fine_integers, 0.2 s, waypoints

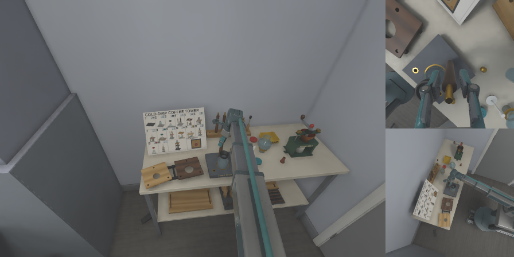R 788 -111 166, 13 16 -98, 77 -64 0, 36. Camera 40 160 921, 76 -9 -64, -11 -99 0
78846,-11067,16578,-27551,-12825,-2861,3575

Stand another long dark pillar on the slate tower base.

78839,-11065,16621,-27544,-12821,-2858,3573
